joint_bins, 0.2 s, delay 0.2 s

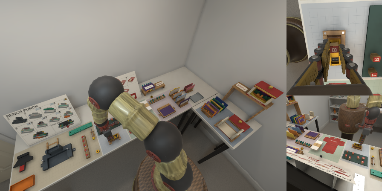R joints -23 24 37 99 0 20 -66, 485 196 75, 0 0 -100, 100 -2 0, 19. Torso joints 319. Camera 45 155 1007, 55 -34 -76, -52 -86 0

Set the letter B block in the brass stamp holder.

128 130 128 127 128 127 129 28 128
